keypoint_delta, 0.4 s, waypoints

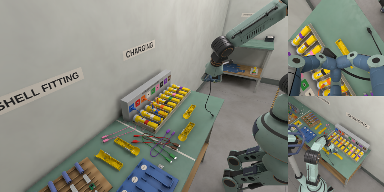R 372 410 802, 11 88 46, -23 47 -85, 0, tips 0 -6 131, 8 4 133, -8 4 132. Base. Camera 679, -2 53 85, 100 4 0

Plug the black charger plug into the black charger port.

R510403502468500502476500500t500507495i487493489m513493489 B500500500
